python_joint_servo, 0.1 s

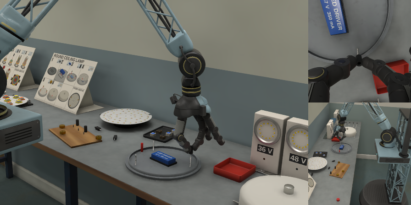R joints 25 36 -16 112 19 32 -33, 565 -376 87, 6 -3 -100, 94 -34 6, 7, tips 0 -17 175, 30 99 175, 0 13 177, -30 103 173. Torso joints 449. Camera -480 -1001 570, 77 58 -27, 61 -80 2
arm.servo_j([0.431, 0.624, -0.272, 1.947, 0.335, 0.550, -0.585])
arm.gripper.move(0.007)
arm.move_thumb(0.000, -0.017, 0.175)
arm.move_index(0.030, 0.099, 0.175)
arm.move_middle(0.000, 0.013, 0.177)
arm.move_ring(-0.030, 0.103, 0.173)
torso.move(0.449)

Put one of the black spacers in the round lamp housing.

arm.servo_j([0.435, 0.635, -0.266, 1.947, 0.339, 0.537, -0.587])
arm.gripper.move(0.000)
arm.move_thumb(0.000, -0.008, 0.172)
arm.move_middle(0.000, -0.003, 0.171)
arm.move_ring(-0.030, 0.109, 0.170)
